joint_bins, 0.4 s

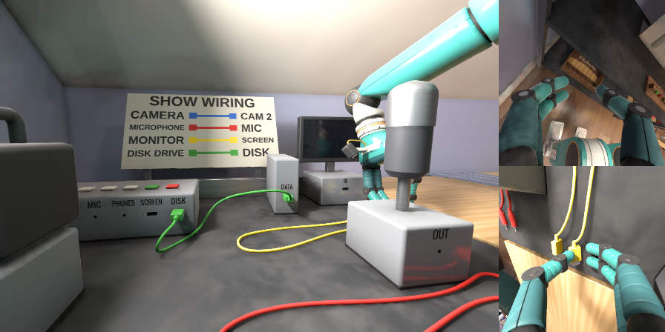R joints 127 81 -121 75 121 -90 11, 472 -446 809, -43 1 -90, 90 -2 -43, 16, tips 0 -19 147, 12 14 147, -12 14 147. L joints -24 27 -16 127 -6 -25 147, 237 236 547, 68 -18 -72, 23 -87 44, 40, tips 0 29 145, 12 -28 146, -12 -28 146. Torso joints 354. Base. Camera 178 -32 937, 93 -35 -12, -35 -94 0

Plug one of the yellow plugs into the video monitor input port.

130 136 128 140 125 132 134 35 128 128 128 128 129 128 128 129 128 128 128 128 128 128 128 128 80 128 128 128 128 128 128 128 128 128 128 128 128 128
